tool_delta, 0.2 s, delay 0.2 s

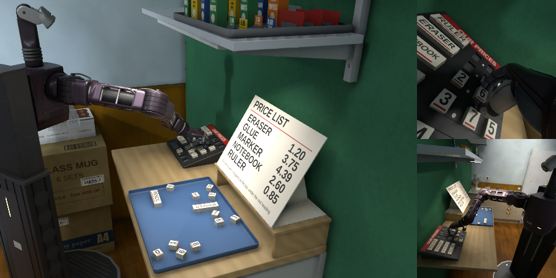R -33 697 1498, 23 97 8, 91 -24 33, 30, tips 12 18 104, 20 61 106, 5 61 106, -8 33 49, -18 34 46. Base. Camera 758, 0 40 92, 100 -1 0

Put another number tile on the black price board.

R477496449508499498499t500501500i500500500m500499499r500500504l501499503 B500500500
